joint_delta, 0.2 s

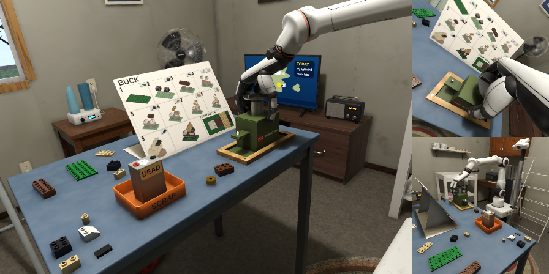R joints 2 -6 105 -12 51 -15, 612 9 121, 1 0 -100, 100 0 1, 94, tips 21 10 177, 30 125 178, 6 125 178, -18 126 173, -39 124 155. Torso joints 251. Base. Camera 70 690 398, 71 -60 -37, -67 -74 -9

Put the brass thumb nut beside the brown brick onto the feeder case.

R500498469488540489522t500487500i500511500m500511500r500511499l501509498 B500500500
